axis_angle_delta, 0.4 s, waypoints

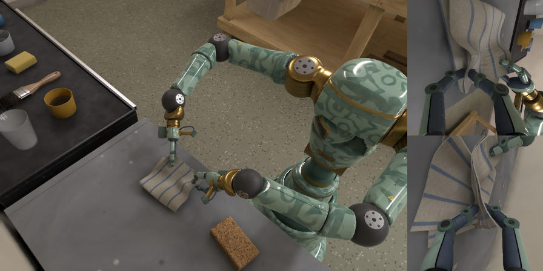R 450 -286 963, 60 60 -53, 41 34 85, 1, tips 0 -1 96, 0 11 98. L 451 -204 966, 21 -76 -61, 3 -62 78, 0, tips 0 -4 95, 0 -14 96. Camera 738 66 1651, -47 -41 -78, -69 72 4

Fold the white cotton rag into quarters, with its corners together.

right position: 0.2 0.1 0.4; rotation: 0.02 0.00 1.00 4.5; gripper: 0.0; thumb: 0.0 1.5 -1.0; index: 0.0 -2.8 -1.7
left position: -1.1 -0.1 0.0; rotation: 0.01 0.01 1.00 4.5; thumb: 0.0 -1.3 -0.9; index: 0.0 2.2 -1.1
